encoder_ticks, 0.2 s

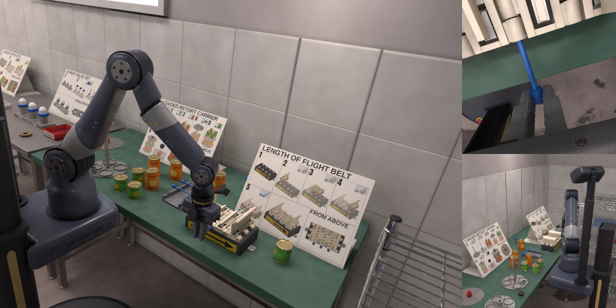R joints 67 39 95 0 46 -67, 226 -395 62, 0 0 -100, 0 -100 0, 13. Torso joints 530. Base. Camera -426 -869 693, 79 48 -39, 56 -82 11
2811,2488,3127,2043,2574,1290,13,530,0,0,2048

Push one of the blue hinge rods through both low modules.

2779,2500,3102,2045,2587,1321,0,530,0,0,2048
